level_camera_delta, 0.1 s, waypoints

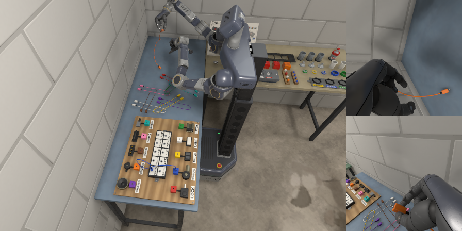R -82 864 1455, 15 68 -72, -96 -9 -28, 3, tips 15 34 124, 16 58 125, 6 45 62, -10 43 56, -22 42 51. L -17 1047 1464, -60 78 15, -26 -1 -97, 18, tips 15 -24 125, 16 -70 126, 6 -44 74, -10 -40 66, -22 -39 60. Base. Camera 1289, 0 79 61, 100 0 0

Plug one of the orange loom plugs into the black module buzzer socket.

R508391498465533520497t502517494i503483494m500500501r501500500l501498502 L500500500500500500499t500500500i500500500m500500500r500500500l501499499 B500499499
